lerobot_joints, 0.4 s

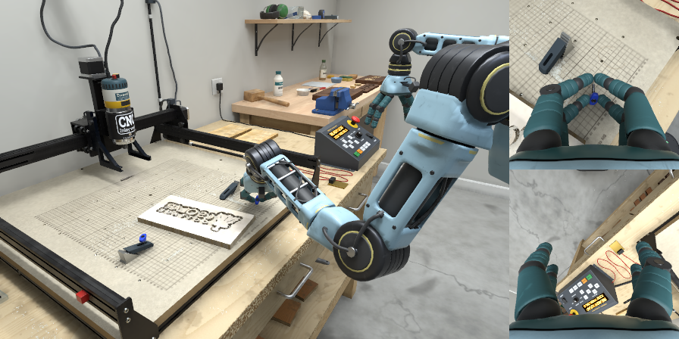R joints 90 -3 -84 45 -94 94 138, 569 12 209, 0 0 -100, 0 100 0, 112, tips 19 -66 131, 19 66 131, -19 66 131, -19 -66 131. L joints -1 17 25 100 36 -68 63, 517 429 40, 67 -6 -74, -10 -99 0, 0, tips 19 7 130, 19 -9 129, -19 -14 131, -19 12 131. Torso joints 767. Camera -309 599 481, 90 -18 -40, -20 -98 0
{"right_j1.pos": 90.0, "right_j2.pos": -2.9, "right_j3.pos": -83.7, "right_j4.pos": 45.0, "right_j5.pos": -94.5, "right_j6.pos": 94.5, "right_j7.pos": 137.7, "right_grip.pos": 100, "right_thumb_x.pos": 18.6, "right_thumb_y.pos": -65.8, "right_thumb_z.pos": 131.2, "right_index_x.pos": 18.6, "right_index_y.pos": 65.7, "right_index_z.pos": 131.2, "right_middle_x.pos": -18.6, "right_middle_y.pos": 65.7, "right_middle_z.pos": 131.2, "right_ring_x.pos": -18.6, "right_ring_y.pos": -65.7, "right_ring_z.pos": 131.2, "left_j1.pos": -1.5, "left_j2.pos": 17.5, "left_j3.pos": 24.5, "left_j4.pos": 100.5, "left_j5.pos": 35.5, "left_j6.pos": -67.7, "left_j7.pos": 62.6, "left_grip.pos": 0, "left_thumb_x.pos": 18.6, "left_thumb_y.pos": 7.1, "left_thumb_z.pos": 129.6, "left_index_x.pos": 18.6, "left_index_y.pos": -8.5, "left_index_z.pos": 128.9, "left_middle_x.pos": -18.6, "left_middle_y.pos": -13.5, "left_middle_z.pos": 130.8, "left_ring_x.pos": -18.6, "left_ring_y.pos": 12.4, "left_ring_z.pos": 130.8, "t1.pos": 767.1}

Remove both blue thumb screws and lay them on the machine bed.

{"right_j1.pos": 90.0, "right_j2.pos": -3.0, "right_j3.pos": -83.7, "right_j4.pos": 44.8, "right_j5.pos": -94.5, "right_j6.pos": 94.5, "right_j7.pos": 137.6, "right_grip.pos": 100, "right_thumb_x.pos": 18.6, "right_thumb_y.pos": -65.8, "right_thumb_z.pos": 131.2, "right_index_x.pos": 18.6, "right_index_y.pos": 65.7, "right_index_z.pos": 131.2, "right_middle_x.pos": -18.6, "right_middle_y.pos": 65.7, "right_middle_z.pos": 131.2, "right_ring_x.pos": -18.6, "right_ring_y.pos": -65.7, "right_ring_z.pos": 131.2, "left_j1.pos": -2.1, "left_j2.pos": 17.2, "left_j3.pos": 24.7, "left_j4.pos": 100.2, "left_j5.pos": 35.7, "left_j6.pos": -67.1, "left_j7.pos": 62.1, "left_grip.pos": 0, "left_thumb_x.pos": 18.6, "left_thumb_y.pos": 5.0, "left_thumb_z.pos": 128.7, "left_index_x.pos": 18.6, "left_index_y.pos": -6.9, "left_index_z.pos": 128.8, "left_middle_x.pos": -18.6, "left_middle_y.pos": -7.5, "left_middle_z.pos": 128.8, "left_ring_x.pos": -18.6, "left_ring_y.pos": 5.8, "left_ring_z.pos": 128.9, "t1.pos": 767.1}
